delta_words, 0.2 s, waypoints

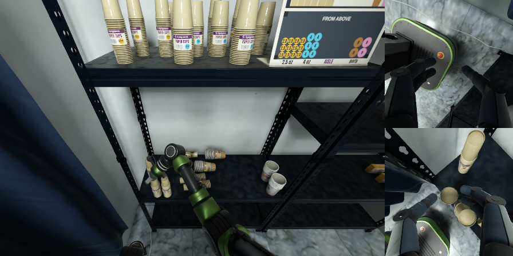R -207 690 455, -40 88 27, 57 1 82, 44, tips 0 -31 145, 12 30 146, -12 31 146. L -230 900 122, 3 97 -25, -34 24 91, 49, tips 0 34 146, 12 -32 146, -12 -33 146. Base. Head 0 38. Camera 1437, 0 62 79, 100 0 0

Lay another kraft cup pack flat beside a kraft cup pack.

R right 30 up 25 near 9 cw 4 open 1t500500500i500499500m500500500 L right 0 open 1t500499500i500500500m500500500
